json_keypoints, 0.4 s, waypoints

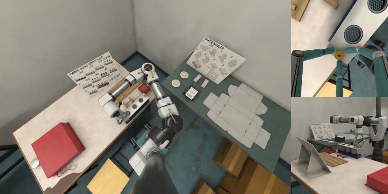R 367 3 125, 0 0 -100, -99 -11 0, 31, tips 0 -22 199, 19 11 199, -19 11 200. Base. Camera 132 -44 987, 25 -25 -93, -70 -71 0
{"arm": {"points": [368.0, 3.5, 244.8, 392.6, 6.2, 124.7, 342.3, 0.4, 124.9], "thumb": [0.0, -21.7, 199.0], "index": [18.5, 11.1, 199.0], "middle": [-18.9, 10.9, 199.5]}, "base": [0.0, 0.0, 0.000]}

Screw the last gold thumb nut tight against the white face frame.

{"arm": {"points": [367.7, 3.8, 245.3, 376.2, 27.5, 125.3, 359.8, -20.5, 125.3], "thumb": [0.0, -20.5, 198.9], "index": [19.5, 11.1, 200.0], "middle": [-18.6, 10.6, 199.4]}, "base": [0.0, 0.6, 0.000]}
